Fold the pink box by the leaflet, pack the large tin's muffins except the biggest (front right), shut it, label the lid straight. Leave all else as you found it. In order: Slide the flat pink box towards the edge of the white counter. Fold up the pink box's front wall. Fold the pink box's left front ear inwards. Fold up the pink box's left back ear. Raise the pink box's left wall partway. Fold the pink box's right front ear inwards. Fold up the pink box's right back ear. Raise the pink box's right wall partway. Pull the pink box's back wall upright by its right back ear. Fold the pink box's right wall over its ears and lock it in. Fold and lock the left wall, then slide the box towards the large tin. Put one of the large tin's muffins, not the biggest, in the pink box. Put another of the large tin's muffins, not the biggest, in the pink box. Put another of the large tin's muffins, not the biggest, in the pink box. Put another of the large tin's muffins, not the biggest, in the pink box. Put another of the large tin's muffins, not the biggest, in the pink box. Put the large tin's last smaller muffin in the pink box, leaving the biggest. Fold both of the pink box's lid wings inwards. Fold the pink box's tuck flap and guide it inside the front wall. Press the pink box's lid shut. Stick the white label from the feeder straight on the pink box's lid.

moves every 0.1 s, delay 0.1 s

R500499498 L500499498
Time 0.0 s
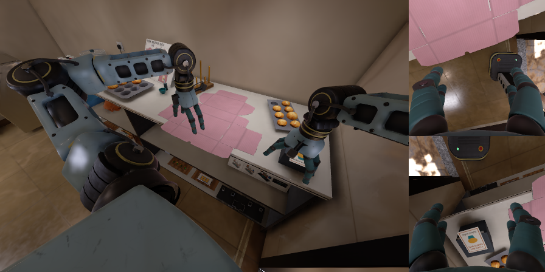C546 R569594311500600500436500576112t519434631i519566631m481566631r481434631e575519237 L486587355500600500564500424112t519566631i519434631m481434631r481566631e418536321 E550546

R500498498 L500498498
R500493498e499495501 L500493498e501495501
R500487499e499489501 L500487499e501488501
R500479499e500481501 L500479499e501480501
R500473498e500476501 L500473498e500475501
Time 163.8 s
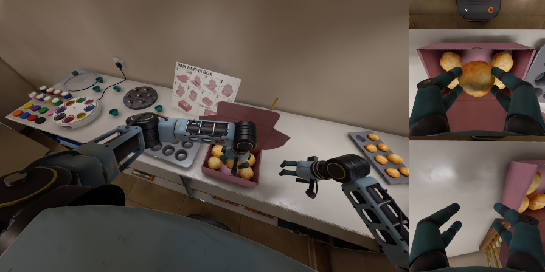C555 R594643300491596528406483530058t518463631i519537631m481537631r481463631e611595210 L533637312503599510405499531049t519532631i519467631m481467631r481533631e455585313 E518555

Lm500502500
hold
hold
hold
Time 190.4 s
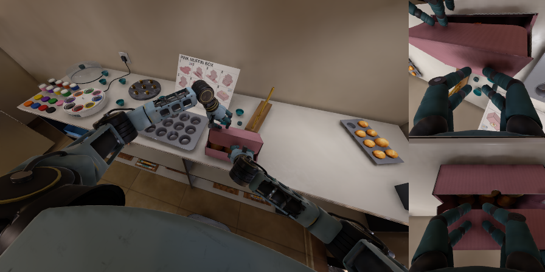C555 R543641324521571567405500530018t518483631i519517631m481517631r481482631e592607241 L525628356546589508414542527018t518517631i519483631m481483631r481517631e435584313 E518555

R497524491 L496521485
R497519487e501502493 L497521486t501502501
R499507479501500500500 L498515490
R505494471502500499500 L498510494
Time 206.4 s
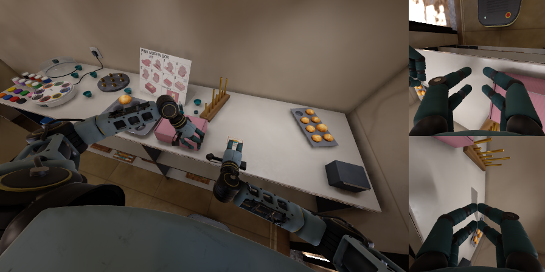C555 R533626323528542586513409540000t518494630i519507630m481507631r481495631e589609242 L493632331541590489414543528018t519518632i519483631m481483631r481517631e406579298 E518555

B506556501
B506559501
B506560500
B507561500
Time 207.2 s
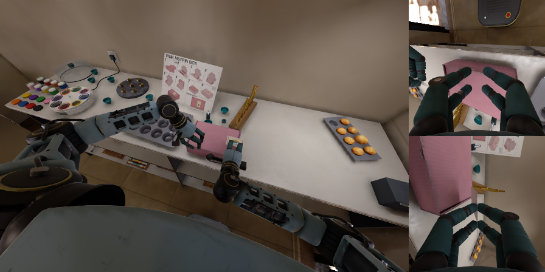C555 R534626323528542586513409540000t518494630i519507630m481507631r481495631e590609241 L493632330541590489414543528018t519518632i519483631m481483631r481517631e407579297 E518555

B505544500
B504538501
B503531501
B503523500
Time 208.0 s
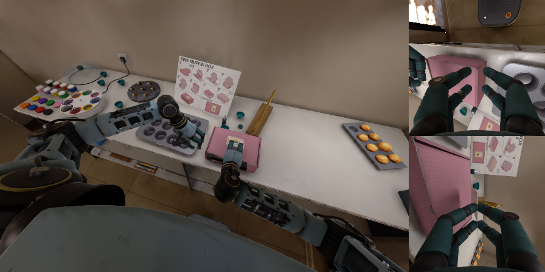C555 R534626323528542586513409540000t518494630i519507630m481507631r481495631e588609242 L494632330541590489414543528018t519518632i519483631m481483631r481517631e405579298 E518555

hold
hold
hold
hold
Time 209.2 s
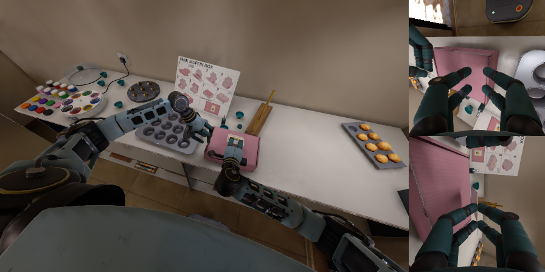C555 R536628329528542586513409540000t518494630i519507630m481507631r481495631e587608244 L508634342549586485418551526018t519518632i519483631m481483631r481517631e418586305 E518555

R506504514 L547506535498500491500
R506504514 L544506534499500492500
R505503510 L532504524
L518502513500499497500
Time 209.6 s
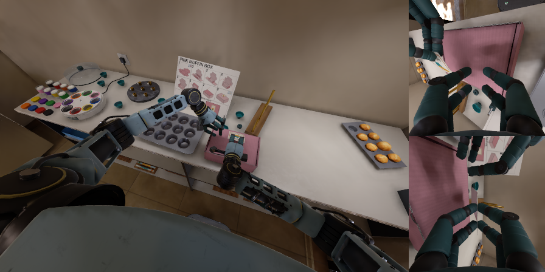C555 R537629333528542586513409540000t518494630i519507630m481507631r481495631e587608245 L520636353556581483423559525018t519518632i519483631m481483631r481517631e431588309 E518555

L507500504
hold
hold
hold
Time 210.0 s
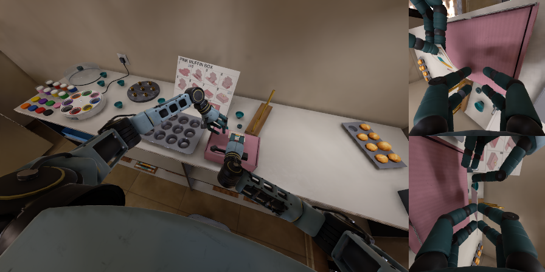C555 R538629334528542586513409540000t518494630i519507630m481507631r481495631e587607245 L523636355557580483424560525018t519518632i519483631m481483631r481517631e437588310 E518555

R501509500500501500500
R501518499e498501500
R500522498498501501500i500494498m500489495
R500521497495501502500
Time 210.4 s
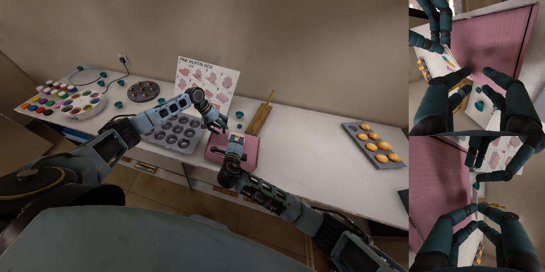C555 R538633334529542586513409540000t518494630i519507630m481507631r481495631e586608245 L523636355558580483424560525018t519518632i519483631m481483631r481517631e437588310 E518555

R499518495490500504500
R499516494485500505500 L503500497
R498515494482500506500 L520503493
R499513495481500507500 L538507487500501500500
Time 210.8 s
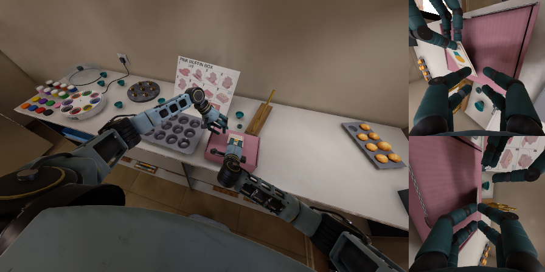C555 R538639333527553580517415550000t518494630i519507630m481507631r481495631e586608245 L524637355558580483424560525018t519518632i519483631m481483631r481517631e437588310 E518555

R499514495480500507500 L547511485
R500513495481500507500 L545515485
R499509496486500505500 L532517488
R499505497 L518519491
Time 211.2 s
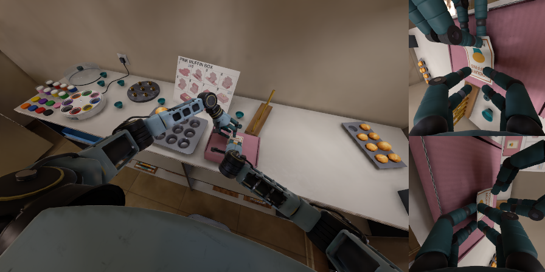C555 R537644331523571567523430567000t518494630i519507630m481507631r481495631e584608246 L538641351557580482424560525018t519518632i519483631m481483631r481517631e446589310 E518555

L508520493
L504519494
L502514496
Lt500501500
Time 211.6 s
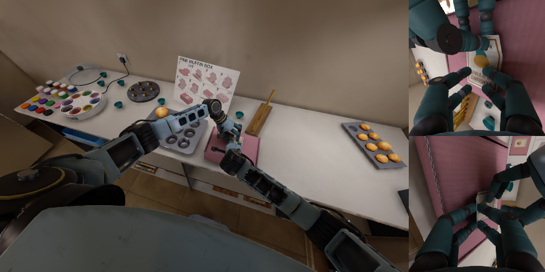C555 R537646331522574563524433570000t518494631i519507630m481507631r481494631e584608247 L541647349557580483424560525016t519515631i519483631m481483631r481516631e451591309 E518555

hold
Lt500505502r500504502
Lt500506502r500505502
Lt500507502r500506502
Lt500508503r500507503
Lt500509503r500508503
R500498499t500501499i500497498m500494497r500504498 Lt499510503
R500497500t500501500i500501500m500501500r500501500 Lr500509503
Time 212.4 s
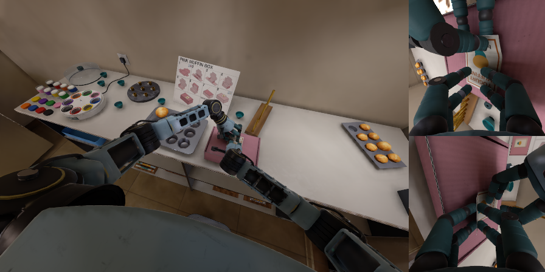C555 R537646331522574563524433570000t518494631i519507630m481507631r481494631e584608247 L541647349557580483424560525014t519514630i519483631m481483631r481514630e452592309 E518555

Rt500498500i500502500m500502500r500498500 Lt499510503
R501496501t500496500i500504500m500504500r500496500 Lt500511503r500510503
Rt500498500i500502500m500501500r500498500e502497504
R501497501t500497500i500503500m500503500r500497500 Lt500512503r500510503
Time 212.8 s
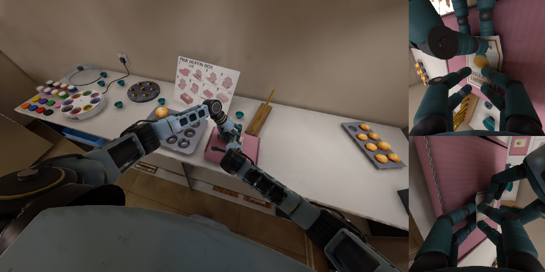C555 R537645332522574563524433570001t518492631i519509630m481509632r481492632e584608248 L541647349557580483424560525015t519515630i519483631m481483631r481515631e452591309 E518555

R501497501t500492500i500506501m500508500r500491499 Lr500511503
Rt500491500r500490499 Lt500512503
R501498501t500492499r500491498 Lt500512503r500511502
Rt500495499i500503500m500502499r500495498 Lt500513504r500512503
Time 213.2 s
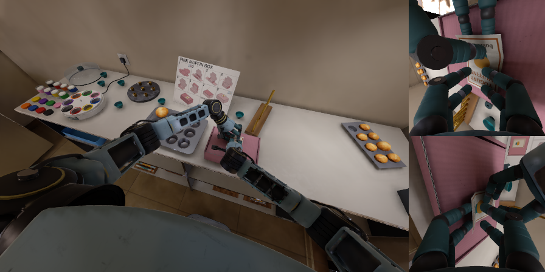C555 R537645332521574564524433570014t518484631i519514631m481515632r481484632e584607249 L542647349558580483424560525016t519515630i519483631m481483631r481515631e452591309 E518555

R499498496
R497499490t500502500i500495499m500494499r500504499
R495499485t500507499i500490497m500490497r500511498 Lt499513503
R493499480 Lt499514503r500512502
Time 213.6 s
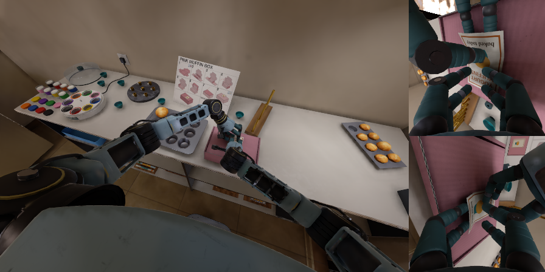C555 R537645332522574564524433570018t518480631i519514631m481514631r481481631e584608247 L542647349557580482424560525017t519516631i519483631m481483631r481516631e452591309 E518555

R492498477t500505499m500494498
R492498478 Lr500513503
R493497481i500500501m500500501r500503499 Lr500513503
Rt500497502i500510503m500510503r500496501 Lt499515503
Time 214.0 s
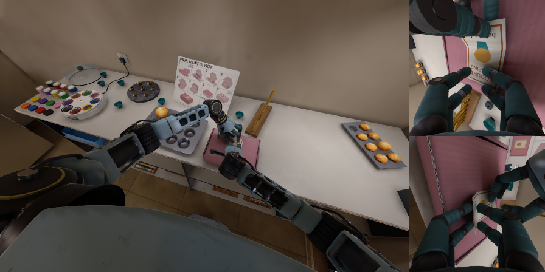C555 R535645327521574564524433570005t518486630i519507628m481507628r481487631e584609246 L542647348557580482424560525017t519516631i519483631m481483631r481516630e452591309 E518555

Rt500497501r500495501 L499506501501500500500
R500501500 L498507501
L498507501
hold
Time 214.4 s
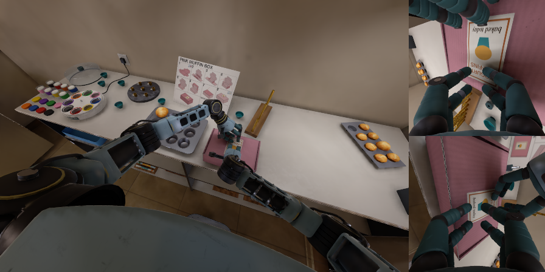C555 R534644324521574564524433570015t518484631i519515631m481515631r481484631e584609245 L542647349558580483424560525018t519517631i519483631m481483631r481517631e453591310 E518555

hold
hold
Lt499515503
R499501502
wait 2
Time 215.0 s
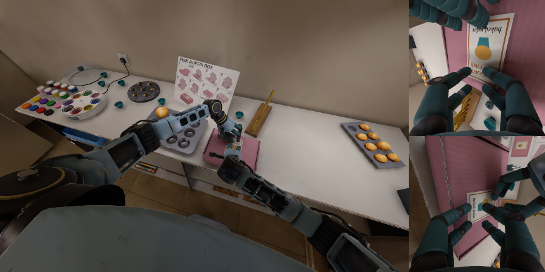C555 R534644325521574564524433570017t518484631i519517631m481517631r481483631e584609245 L542647349558580483424560525018t518517631i519483631m481483631r481517631e453592310 E518555

hold
hold
R495498486 L498500500r500513503
R493497472t500494500i500506500m500506500r500494500 L497494498e492497503
R501496461502500499500t500491500i500509500m500509500r500492500 L495493490r500512503
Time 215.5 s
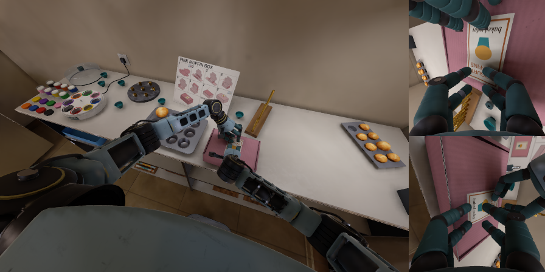C555 R534644324521574564524433570017t518484631i519517631m481517631r481483631e584609245 L542646349558580483424560525018t518518631i519483631m481483631r481518631e452592310 E518555

R513495458503501499500e524498474 L492494480501501500500t500512502
R528494458505501498500e536492468 L490497471t500507501r500505501
R540493458507501497500r500498500e543486463 L490499467500502500500t501500499i500501499m500501499r500497499
R547494458508501497500e546480458 L491499466t501489497i500506498m500506498r500486496
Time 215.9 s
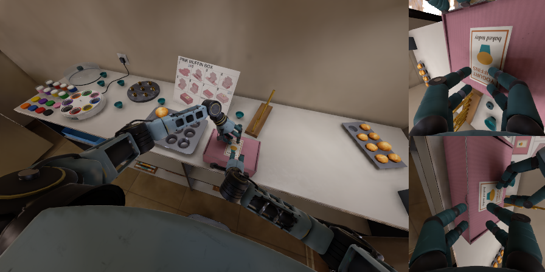C555 R537643310522572566524431568034t518475631i519525631m481525631r481476631e591609236 L540644344557580483424560526029t518528634i519483631m481483631r481528634e446592309 E518555

R550493459508502497500e546474456 L492499467t501485496i500508497m500508497r500483495
R550493459507502497500e545467456 L493501471500502500500
R547493461507502497500 L493504476t500498500i500495501m500495501r500500501
R534495472 L495509484i500493502r500504501
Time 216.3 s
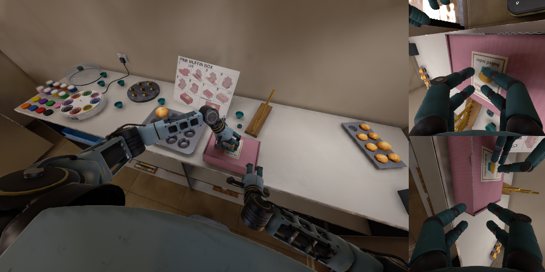C555 R552641298525566571522424562035t518475631i519526631m481526631r481475631e605602222 L537644334557580483424560527010t519516630i519490629m481490629r481513630e439594307 E518555

R518497484503501498500 L497512491
L498511496m500497501
R501500498 L499505499m500499501
L499492500
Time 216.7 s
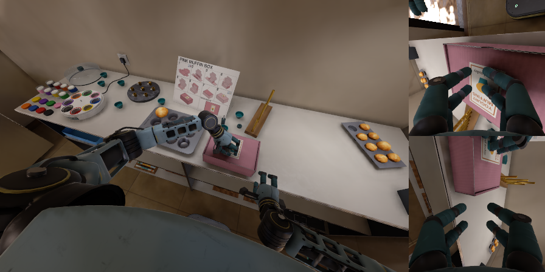C555 R561639291527562574521421558035t518475631i519526631m481526631r481475631e612595215 L536647330557580482425560528017t519517631i519483631m481483630r481516630e437596305 E518555

L496481500r500502501
L482473502501500502500
L464472503502500505500
L449473504502500507500
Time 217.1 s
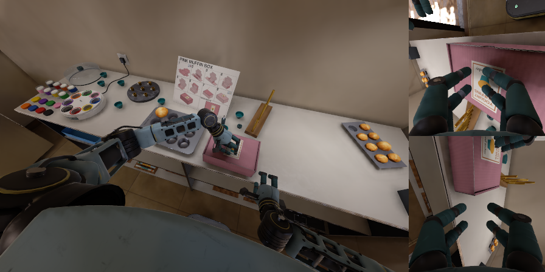C555 R561639291527562574521421558035t518475631i519526631m481526631r481475631e612595214 L535643330557581482424559528018t519517631i519483631m481483631r481517631e435594306 E518555

L440475505502500508500
L437476506503500509500
L436476506503500509500
L436476506503501510500
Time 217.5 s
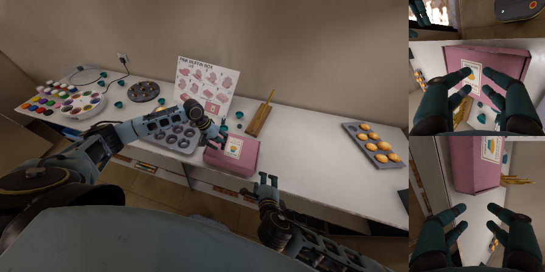C555 R561639291527562574521421558035t518475631i519526631m481526631r481475631e613595214 L515634332549586485419551530018t519517631i519483631m481483631r481517631e418586305 E518555

L439477505503501509500
L456483503
L475491501501500504500
hold
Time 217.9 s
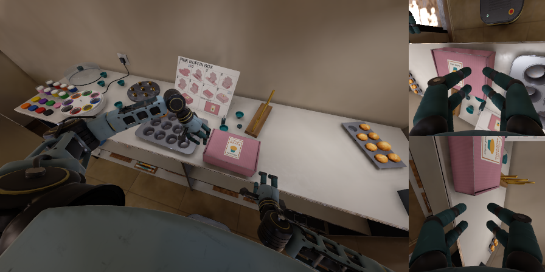C555 R561639291527562574521421558035t518475631i519526631m481526631r481475631e613595214 L498628334542590488416544531018t519517631i519483631m481483631r481517631e409581302 E518555

hold
hold
L500499499
hold
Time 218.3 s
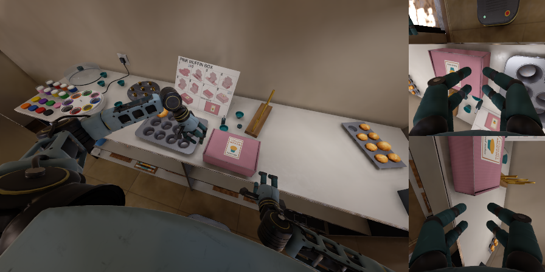C555 R561639291527562574521421558035t518475631i519526631m481526631r481475631e613595214 L496627334540591488415542531018t519517631i519483631m481483631r481517631e407580302 E518555

hold
R500499497 L500499499
hold
hold
hold
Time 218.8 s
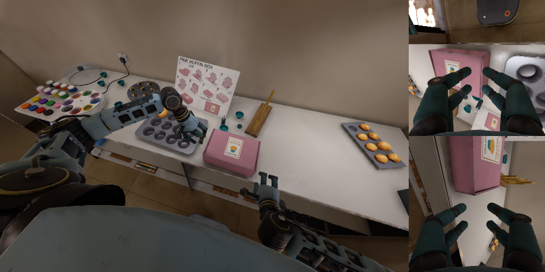C555 R561639290527562574521421558035t518475631i519526631m481526631r481475631e613595214 L496627335540591488415542531018t519517631i519483631m481483631r481517631e408580302 E518555

R505501497t500495500i500505500m500505500r500495500 L496498497t500505500i500495500m500495500r500505500
R510501495t500485500i500514500m500514500r500485500 L492496496t500517500i500483500m500483500r500517500
R514502494 L489495495t500522500i500478500m500478500r500522500
R515502494 L488494494
R516502494 L488495494
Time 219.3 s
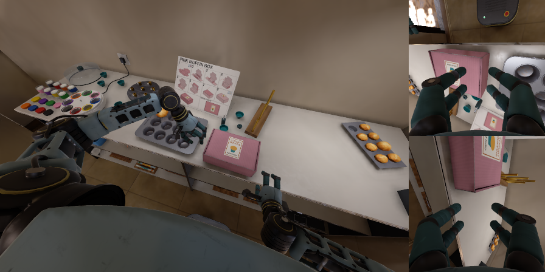C555 R564639290527562574521421558056t518463631i519535632m481535632r481465631e614592212 L494626334540591488415542531045t519531631i519470631m481470632r481530631e406579301 E518555

R516502494 L487495495
R516502494 L487495495
R516502494 L487494495
R516502494i500501500 L487494494
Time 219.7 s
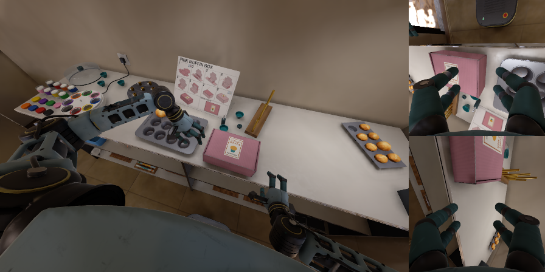C555 R569640288527562574521421558063t518460631i519539631m481539631r481460631e618587210 L490625332540591488415542531063t519540631i519461631m481461631r481540631e402576299 E518555

R516502494 L488494494
R516502494 L488495494
R516502493 L487495495
R516503493 L487495495
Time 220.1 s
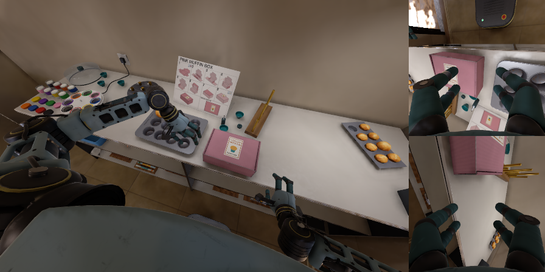C555 R574641286527562574521421558064t518460631i519540631m481539631r481460631e620582207 L486623331540591488415542531063t519540631i519460631m481460631r481540631e399573297 E518555

R516503493 L487494495
R516502494 L487494494
R516502494 L487494494
R516502494 L487495494
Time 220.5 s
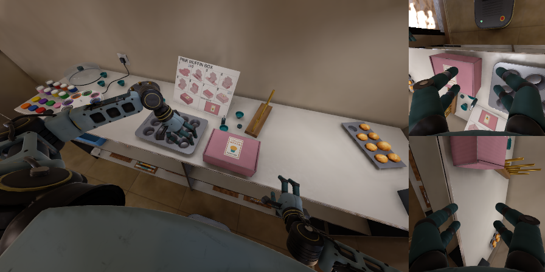C555 R579642285527562574521421558064t518460631i519540631m481539631r481460631e622577205 L482621330540591488415542531063t519540631i519460631m481460631r481540631e395570294 E518555

R515502494 L488495495
R511501496 L492496496
hold
hold
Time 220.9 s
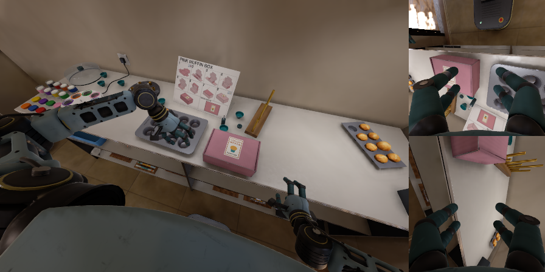C555 R585643283527562574521421558064t518460631i519540631m481539631r481460631e624572203 L478619328540591488415542531063t519540631i519460631m481460631r481540631e392567292 E518555

R501500499
hold
hold
hold
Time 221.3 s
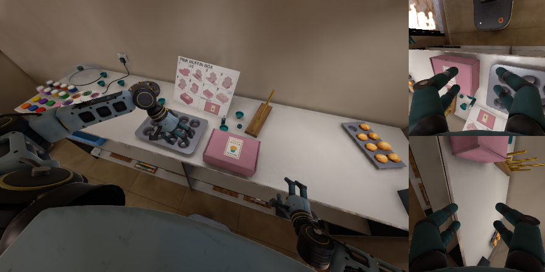C555 R585643283527562574521421558064t518460631i519540631m481539631r481460631e624571203 L477619328540591488415542531063t519540631i519460631m481460631r481540631e392567292 E518555

hold
hold
hold
hold
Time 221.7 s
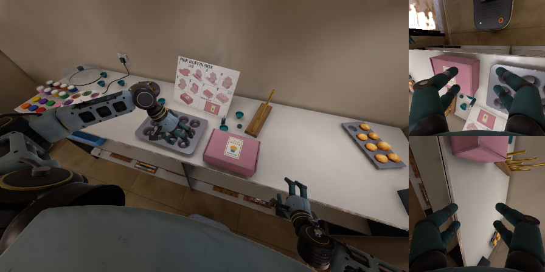C555 R585643283527562574521421558064t518460631i519540631m481539631r481460631e624571203 L478619328540591488415542531063t519540631i519460631m481460631r481540631e392567292 E518555

done
